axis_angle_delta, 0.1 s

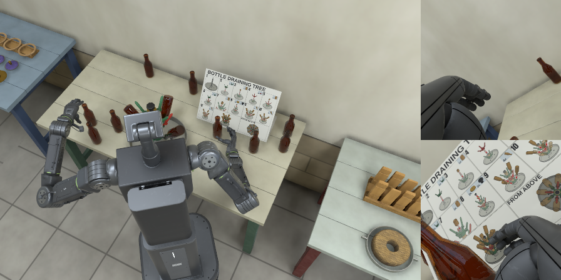R 413 -353 69, 84 54 -7, 54 -84 0, 71, tips 12 -1 104, 17 81 106, 3 83 105, -10 81 102, -24 82 89. L 520 329 300, 48 -13 -87, -84 23 -50, 81, tips 13 11 103, 18 -89 104, 3 -90 106, -10 -90 102, -24 -87 86. Base. Camera -671 -94 1727, 53 -9 -84, -19 -98 -1

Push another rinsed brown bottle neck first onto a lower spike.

right position: 2.9 1.9 -0.2; rotation: -0.18 0.98 0.07 0.2; gripper: 5.9; thumb: 0.1 1.3 0.1; index: 0.0 -0.6 0.1; middle: 0.0 -0.3 0.1; ring: 0.0 -0.1 0.0; little: 0.0 -0.1 0.1
left position: 0.0 0.0 0.0; gripper: 8.0; thumb: 0.0 0.0 0.0; index: 0.0 0.0 0.0; middle: 0.0 0.0 0.0; ring: 0.0 0.1 0.0; little: 0.0 -0.1 -0.1
base: 0.0 0.0 0.0
